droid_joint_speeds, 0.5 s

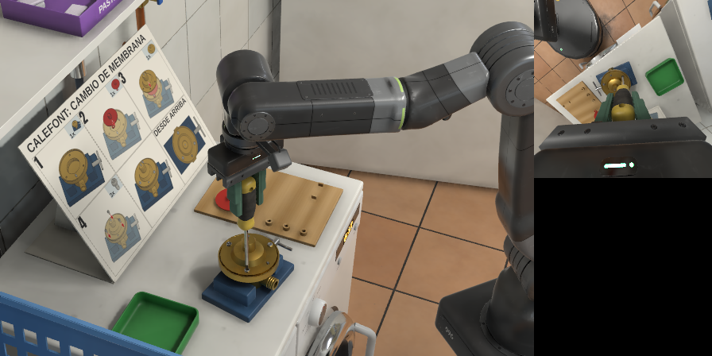R joints 13 27 60 0 94 61, 542 -182 241, 0 0 -100, 96 27 0, 31. Torso joints 356. Camera 923 725 1152, -31 -68 -66, -91 40 1

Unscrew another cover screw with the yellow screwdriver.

[0.00, 0.00, 0.00, 0.00, 0.00, -2.24, 0.80, 0.000]
